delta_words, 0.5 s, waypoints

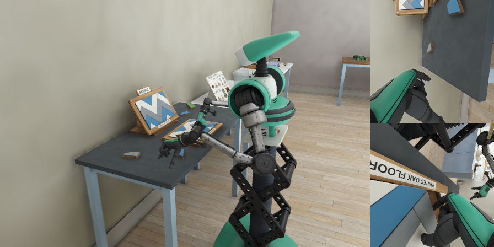R 42 737 1817, -68 73 -6, 30 21 -93, 39, tips 15 10 124, 15 84 126, 7 44 68, -10 43 59, -22 40 53. L -117 661 1256, -55 76 -34, 53 0 -85, 72, tips 15 12 123, 15 -105 124, 6 -43 74, -10 -40 66, -22 -39 60. Base. Camera 773, -1 35 94, 100 3 0

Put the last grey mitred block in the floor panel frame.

R right 9 up 33 away 13 cw 5 open 1t500499500i499500500m500499506r500498506l501498505 L left 48 down 11 away 43 cw 9 close 26t500482502i500518502m500500500r500500500l500500500
